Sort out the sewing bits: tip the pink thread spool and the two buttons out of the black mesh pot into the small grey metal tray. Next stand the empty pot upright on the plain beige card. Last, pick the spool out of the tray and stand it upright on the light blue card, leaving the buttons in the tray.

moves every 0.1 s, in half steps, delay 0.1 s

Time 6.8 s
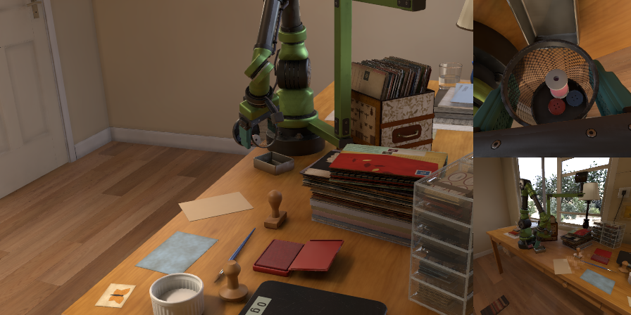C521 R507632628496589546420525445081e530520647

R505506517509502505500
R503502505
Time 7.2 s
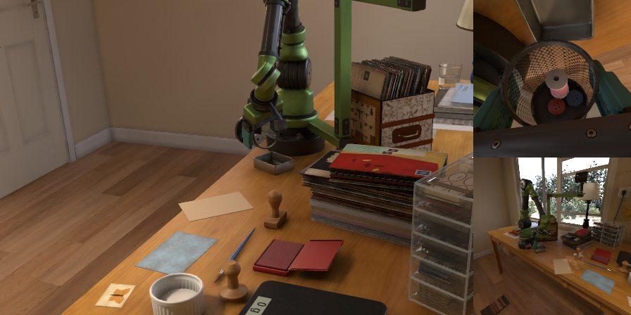C521 R508633632494585552419526447081e529520644

R502500494500500503500
R506502489501500508500
R512506481500500513500
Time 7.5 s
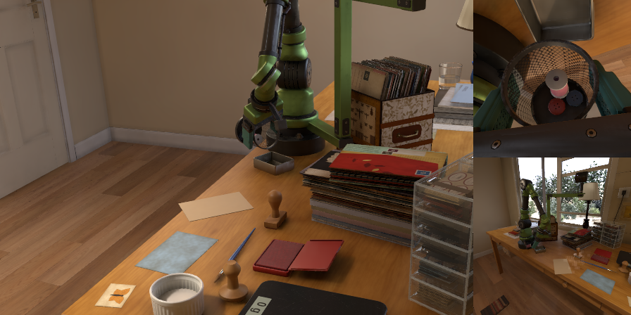C521 R509633631493585552419525448081e529520643

R515510474501500518500e497506475
R515512471504500521500e493512461
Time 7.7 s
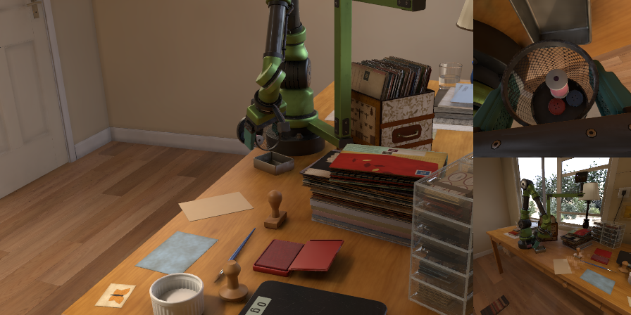C521 R510634629489585552418521447081e529521642

R514512473507500521500e490516451
R512510481514500518500e488520444
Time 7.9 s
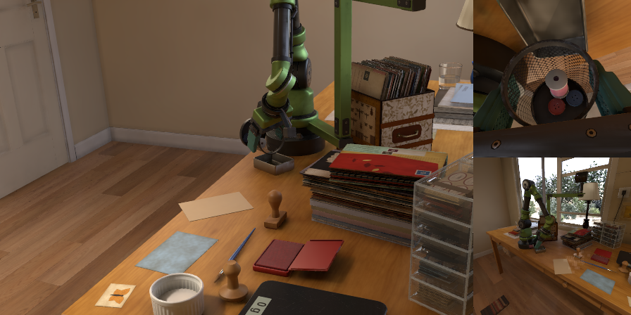C521 R511635626482583553416515448081e528522637

R507508488516500515500e486524443
R503506492517500514500e488524447
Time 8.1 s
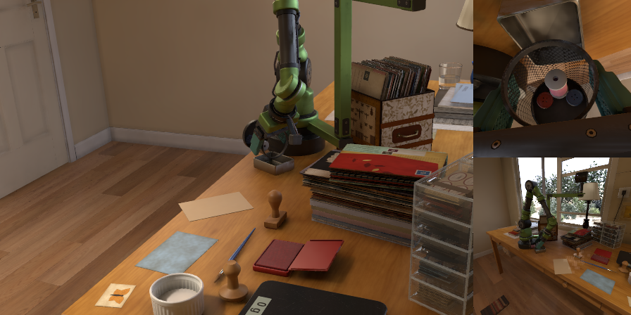C521 R513636624476579557415512448081e527524631

R504504495517500511500e489524453
R502500497515500510500e487524459
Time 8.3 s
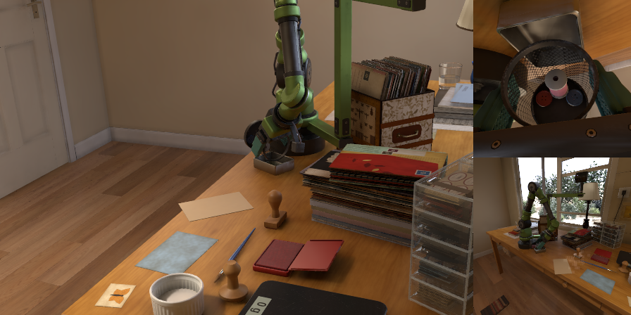C521 R513637623472573562415510449081e525527625

R501498496515500510500
R502496497515500510500
